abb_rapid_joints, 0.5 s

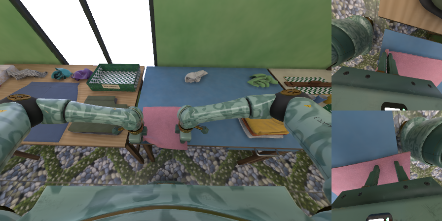R joints 77 26 -109 106 88 -82 23, 370 -90 795, 0 0 -100, -100 4 0, 42. L joints 76 35 -108 112 86 -84 18, 360 134 800, 0 1 -100, 100 -2 0, 4. Torso joints 344. Base. Head 0 54. Camera 136 0 1370, 58 0 -81, 0 -100 0
T_ROB_R: MoveAbsJ [77.1,26.0,-109.3,105.8,87.8,-82.3,23.5], vmax, fine, tool0;
T_ROB_R: g_MoveTo 42.1;
T_ROB_L: MoveAbsJ [75.7,34.7,-107.9,112.1,85.5,-83.9,18.2], vmax, fine, tool0;
T_ROB_L: g_MoveTo 3.9;
Set_torso [344.0];
Set_base [0.0,0.0,0.0];
Set_head [0.0,54.4];

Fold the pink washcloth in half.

T_ROB_R: MoveAbsJ [76.5,26.0,-109.7,106.1,87.5,-82.1,23.9], vmax, fine, tool0;
T_ROB_L: MoveAbsJ [75.5,34.9,-108.1,112.6,85.2,-84.0,18.6], vmax, fine, tool0;
T_ROB_L: g_MoveTo 0.0;
Set_base [-0.1,0.0,0.0];
